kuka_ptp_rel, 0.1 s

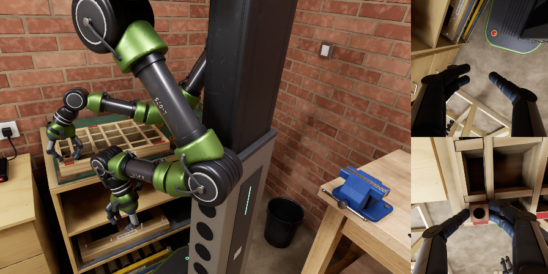R joints -48 22 82 12 -67 155, 464 218 933, 5 -4 -100, -34 -94 2, 30, tips 0 -24 145, 12 23 147, -12 23 146. L joints 9 -48 128 0 -108 0, 134 229 834, 20 3 -98, -97 -15 -21, 32, tips 0 25 145, 12 -24 146, -12 -24 146. Torso joints 702. Base. Camera -417 563 1513, 51 -70 -49, -78 -62 7

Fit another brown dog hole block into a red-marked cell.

R: PTP_REL {A1 1.21, A2 -1.82, A3 3.81, A4 0.29, A5 -2.10, A6 -0.24}
R: GRIP(38.3)
R: SET_thumb({thumb_x 0.0, thumb_y -3.6, thumb_z 0.1})
R: SET_index({index_x 0.0, index_y 3.4, index_z 0.1})
R: SET_middle({middle_x 0.0, middle_y 3.3, middle_z 0.2})
L: PTP_REL {A1 -0.19, A2 -0.02, A3 0.01, A4 0.08, A5 0.01, A6 0.20}
